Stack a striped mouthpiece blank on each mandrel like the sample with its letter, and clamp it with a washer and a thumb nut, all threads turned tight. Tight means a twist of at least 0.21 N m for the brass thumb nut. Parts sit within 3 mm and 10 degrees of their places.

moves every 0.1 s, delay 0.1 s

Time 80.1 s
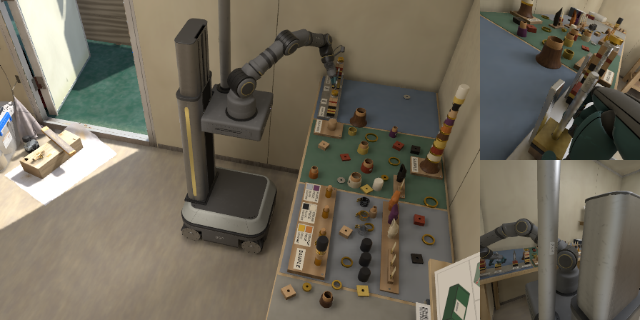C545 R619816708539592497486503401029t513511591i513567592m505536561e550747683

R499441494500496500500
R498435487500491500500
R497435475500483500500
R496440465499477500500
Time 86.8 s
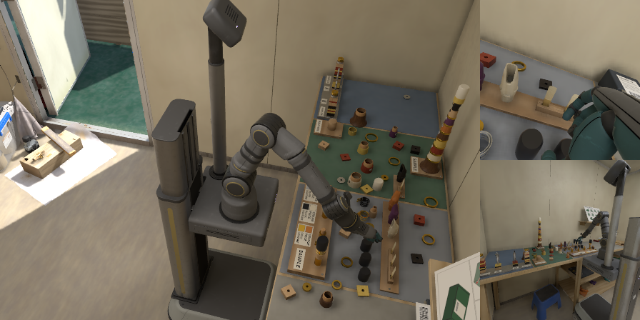C545 R606807470519593532585501447029t513511591i513567592m505536562e521718502

R498499477500493500500
R496501460500487500500
R495505449500483499500
R494510440500479499500
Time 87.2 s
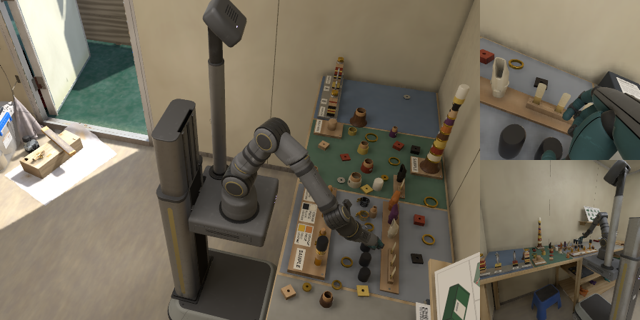C545 R605807461515593534590501457029t513511591i513567592m505536562e524720499

R494515436500478499500
R493520437500478500500
R494524442500480500500
R495526457500485499500
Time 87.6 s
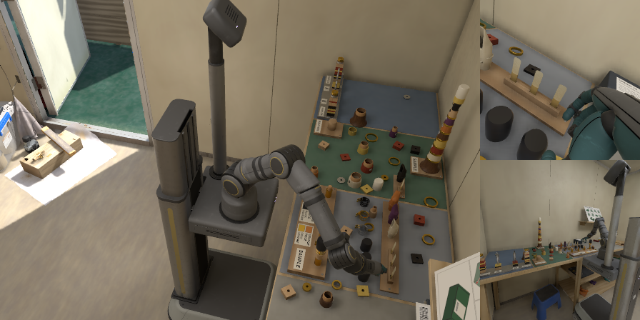C545 R602813438506593537599501483029t513511591i513567592m505536562e535731483

R497524473500491499500
R498515488
hold
hold
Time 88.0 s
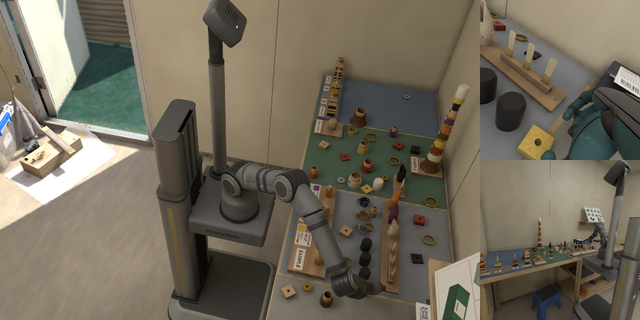C545 R600820428502592538600500494029t513511591i513567592m505536562e538744471

R501500500
hold
R501502501500499500500
R501511506
R501521511500498500500
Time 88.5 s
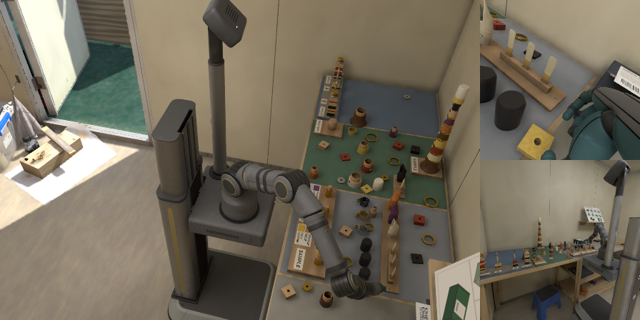C545 R601821429502593538600500495029t513511591i513567592m505536562e538745471

R501526511
R501523508t500503500i500497500
R501515504499499500500t501506500i501495500
Ri501495500
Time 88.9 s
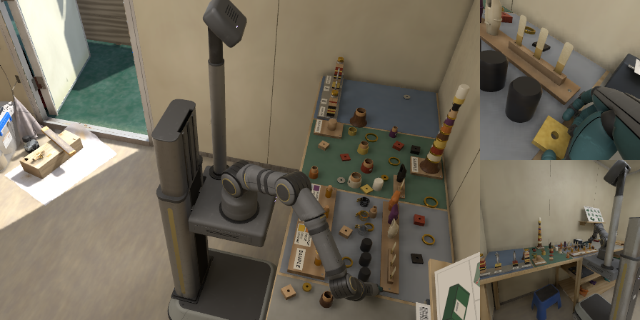C545 R601829432502593538600500496027t513512591i513566592m505536562e540747470

R500503500i501495500
Ri500495500
Rt499498500i500499500
Rt499501499i500497499m500500499
Rt500505498i501494498m500500497
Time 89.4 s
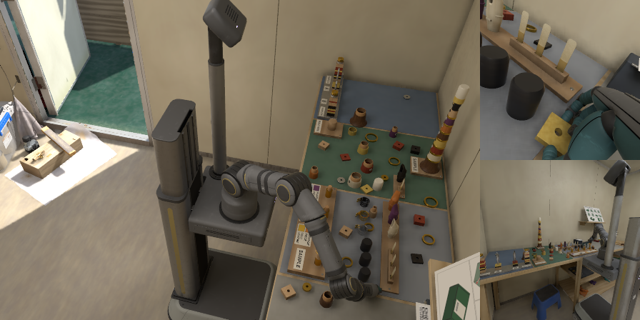C545 R601830432502593537600500497021t514515591i514561591m505536562e540747470

R499499500t501507498
R499489501t501507498i501492498m500500497
R500476501t501508498m500500497
R500460500t500506499i501493499
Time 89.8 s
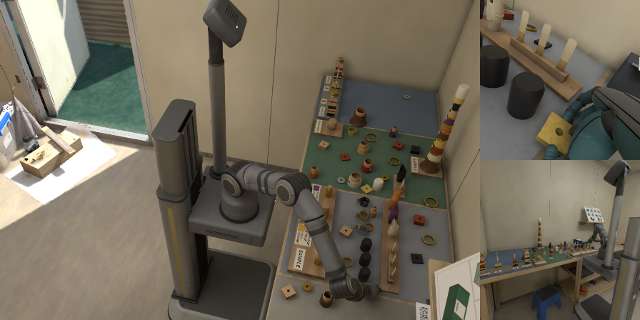C545 R601830432501593537600500497020t514516590i514561591m505536559e540747470

R500450499t500503499i501495499m500500497e494480513
R500452500i501496499
R500461500
R500477500m500501499
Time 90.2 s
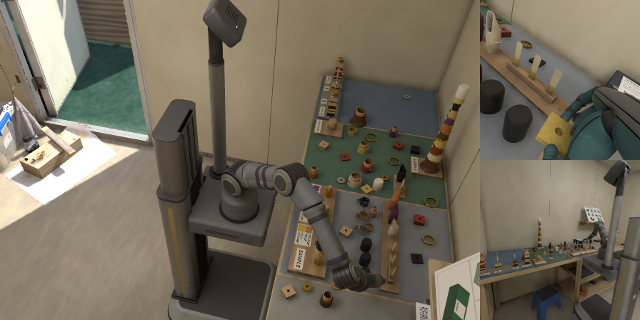C545 R601814432501593537600500497020t514517590i514561591m506536556e538740475

Rt500502499
hold
hold
hold
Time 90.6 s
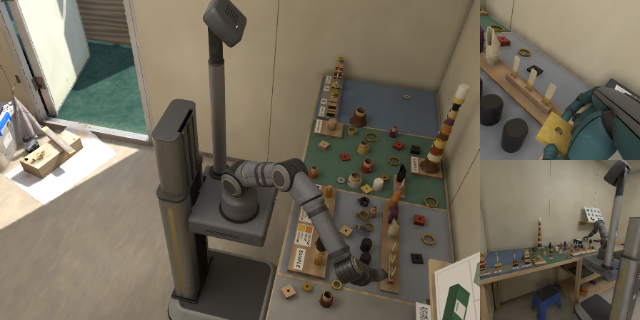C545 R601808432501593537600500497020t514517590i514561592m506537555e537738476

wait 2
R500502500501500501500e497500497
R499503501e491500492
Re486498488
R500499500e483497488
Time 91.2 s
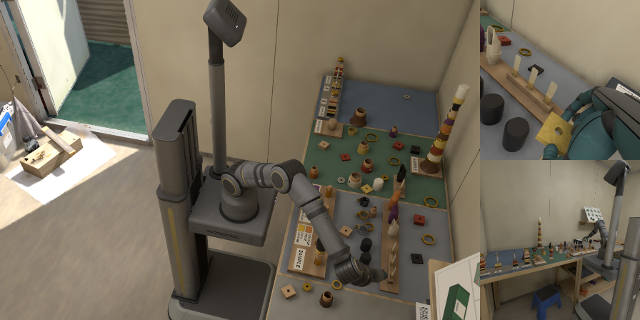C545 R601809433500593538600501497020t514517590i514561592m506537555e536738475

R501496499500501499500e484497489
R501496499e489498493
R501497499499500499500e494499497
hold
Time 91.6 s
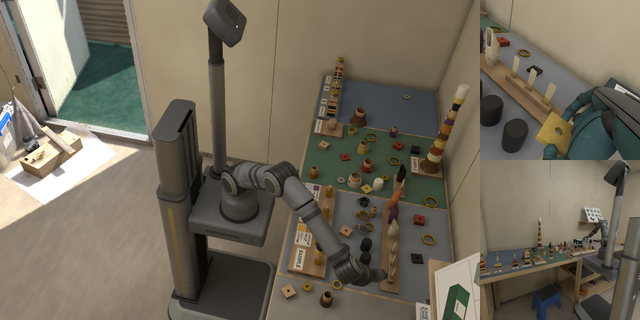C545 R601808432501593538600500496020t514517590i514561592m506537555e530737471

R500500500
hold
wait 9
R500491500
R500481500
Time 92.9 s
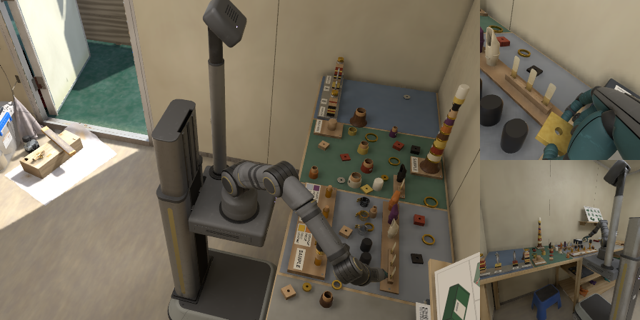C545 R601808432501593537600500497020t514517590i514561592m506537555e529737471

R500471500
R500469500
R500478500
R500489500
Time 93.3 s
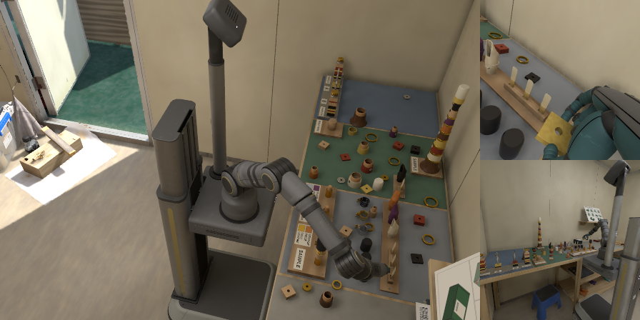C545 R601799432502593537600500497020t514517590i514561592m506537555e528735472

hold
hold
hold
B500502500
B500509500
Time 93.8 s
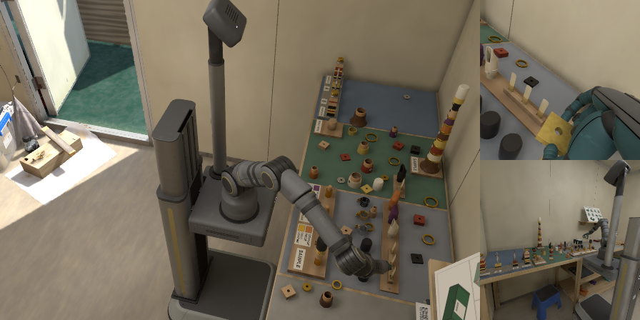C545 R601797432501593537600500497020t514517590i514561592m506537555e528734473

B500519500
R501499502 B500529500
B500538500
B500546500
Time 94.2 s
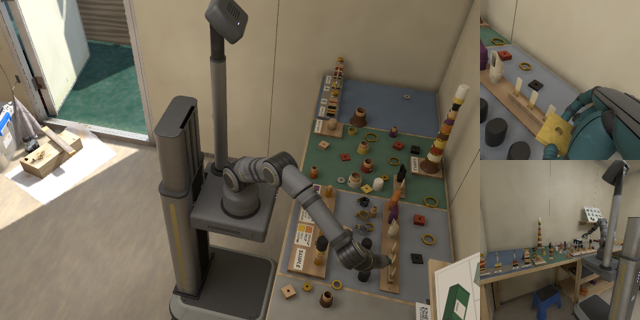C545 R603797439502593537600500497020t514517590i514561592m506537555e530734480

B500554500
B500560500
B500564500
B500567500
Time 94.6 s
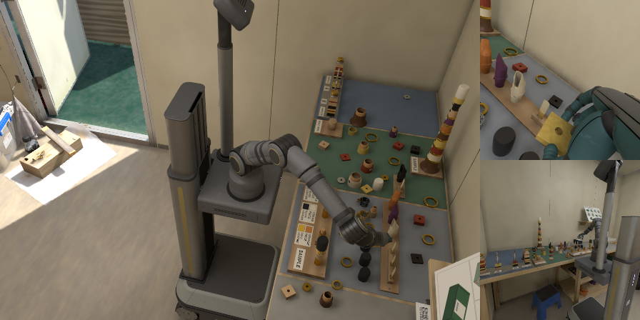C545 R608797461502593537600500497020t514517590i514561592m506537555e535734501

B500570501
B500570501
B500569500
B500566500
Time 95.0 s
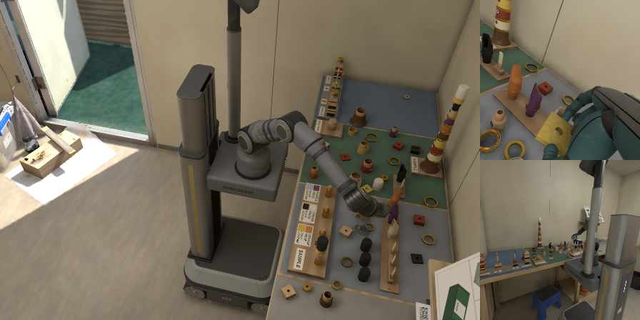C545 R616797490501593537600500497020t514517590i514561592m506537555e543734530

B500562500
B501556500
B501549500
B500542500
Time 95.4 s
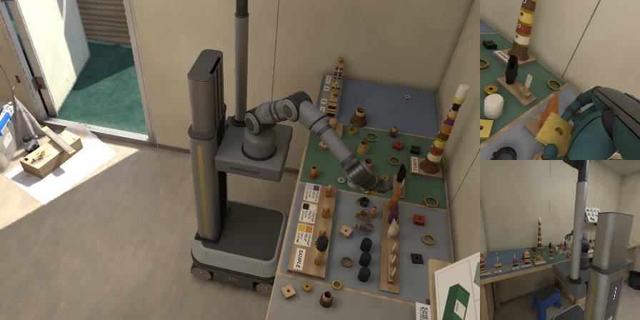C545 R622797515501593537600500497020t514517590i514561592m506537555e549734556

B500533500
B500524500
B500514500
hold
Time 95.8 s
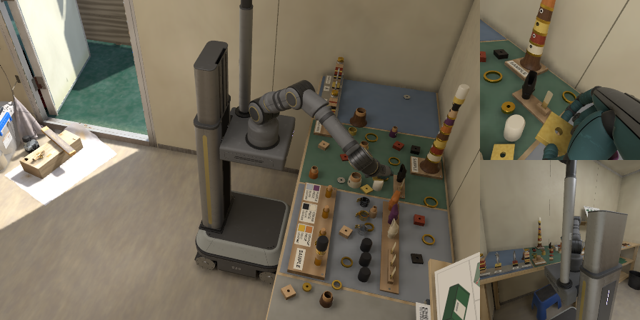C545 R626797530501593537600500497020t514517590i514561592m506537555e553734570

hold
hold
hold
hold
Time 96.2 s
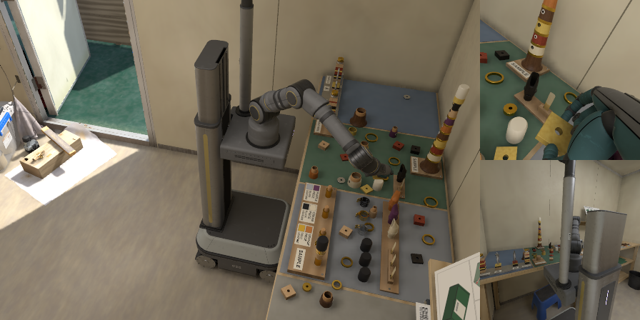C545 R626797531501593537600500497020t514517590i514561592m506537555e553734571

R501488503500505500500
R502475509500511500500
R505462524500517501500
R508457540500521501500
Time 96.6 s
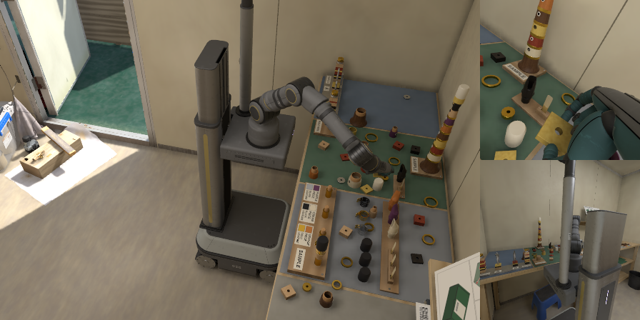C545 R627793532504593537600500491020t514517590i514561592m506537555e552731574

R510458554500523501500t500502500i500495498
R511462562500523501500t500503500i500494498
R510468567500522501500t501504500i501493498m500500499
R508473569501521501500t501506499i501493498
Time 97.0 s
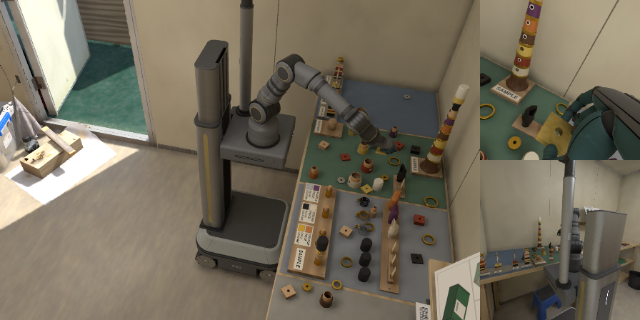C545 R630778549512593535593501464020t514517591i514561591m506537555e544719592

R506477571501520500500i501492497
R505480572501520500500t500508498m500500499
R502482573501520501500
R500485573501521501500
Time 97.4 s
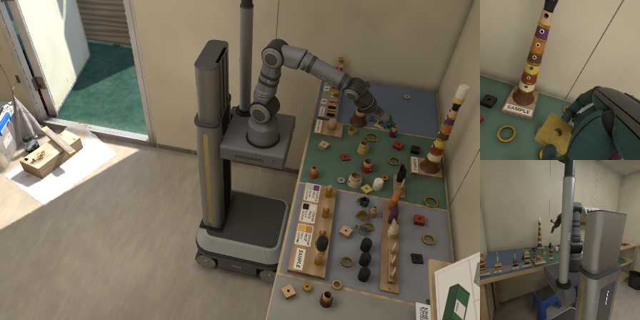C545 R633769575520593531581502441020t515516591i514560591m506537553e531714606

R497488573501521501500
R495490573501521500500
R491493573501520500500
R489495573501520500500
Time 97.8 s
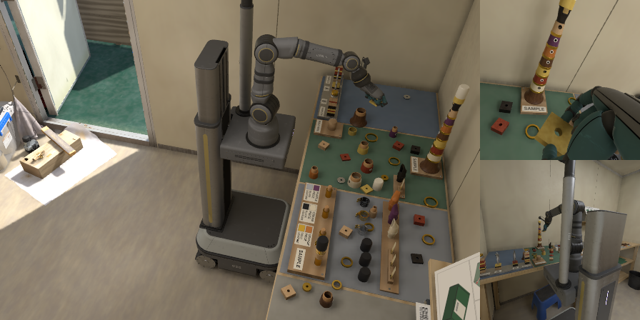C545 R633765603527593525563503423020t514516591i514560591m506537553e524714613

R486498572501521501500
R484500572501521501500
R481504571501521500500
R479508571501521500500
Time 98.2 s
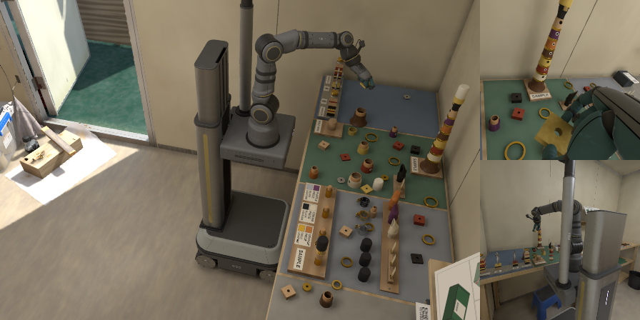C545 R628764630532593518541504409020t514516591i514560591m506537553e528714614

R476512569502522500500
R474518567502522500500
R473525563501523500500
R473532558501523501500e542528543
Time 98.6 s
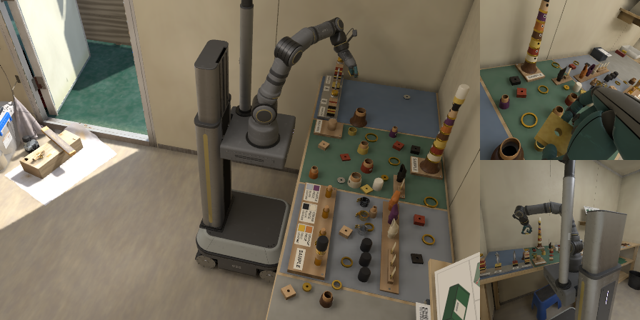C545 R620767656536593510516505401020t514516591i514560591m506537553e547718615

R478535545501520501500e524525543
R483534532501516500500e510519537
R487533522500514500500t500506498i501493498e501515533
R491533516500512500500t500504499i501496499e490510534
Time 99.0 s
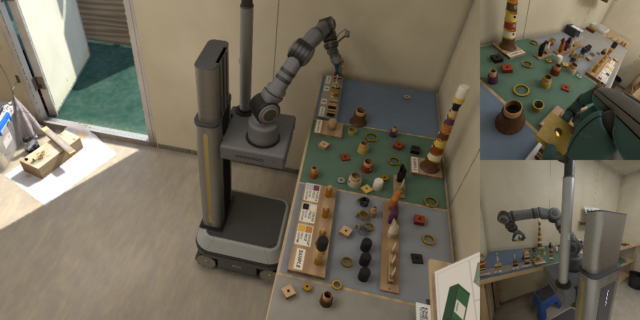C545 R612780674537593501490505401020t514516591i514560591m506537553e559727630

R494533511501511500500t499503499e483508534
R497524506501508499500m500500501e483505525
R499512501
Rt500503499i500496499
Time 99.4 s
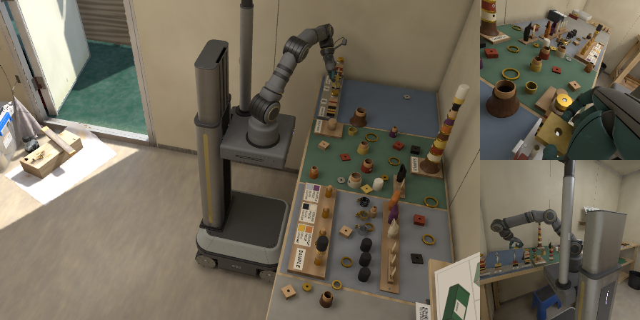C545 R609792679537593496476506403020t514516591i514561591m506537553e554731642

hold
hold
Rm500500501
hold
hold
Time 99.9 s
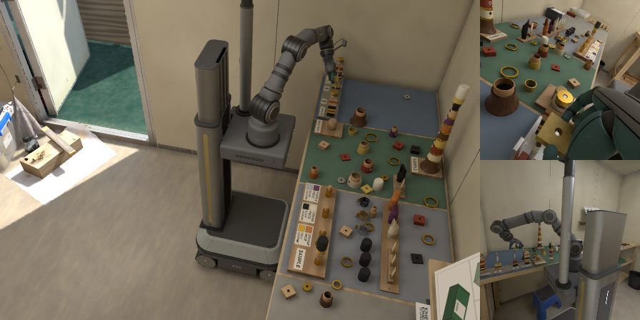C545 R609793678537593496475506403020t514517591i514561591m506537555e554731643

R501499498
hold
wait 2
R504499501501499501500
R507500504502499502500
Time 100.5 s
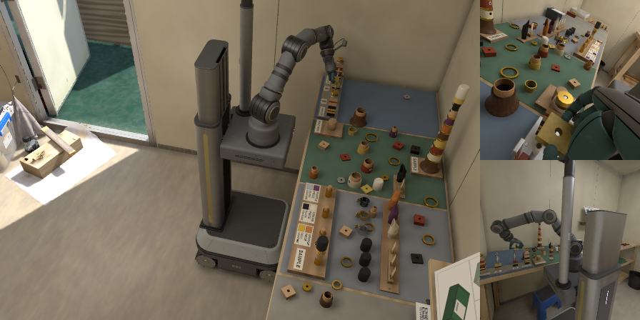C545 R609792678537593496475506403020t514517591i514561591m506537555e554731642

R509502505502499502500
R508504505
R506506503501499501500
R503506501
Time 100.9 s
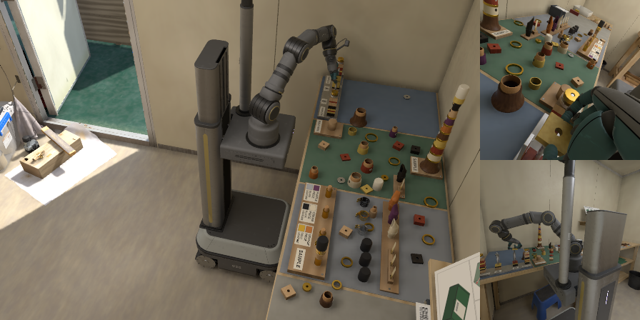C545 R612793680535594498476507403020t514517591i514561591m506537555e556733644

R501508500
R500510499
R500513499
R499515498
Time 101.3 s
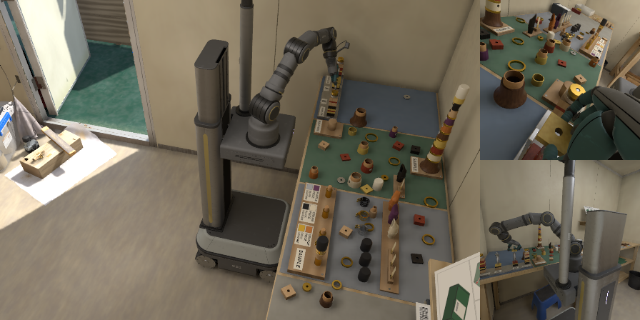C545 R612797681535594499476507403020t514516591i514561591m506537555e557734644

R499511498
Rt500504499i501495499m500500499
Rt500505498i501494498
Rt500506498
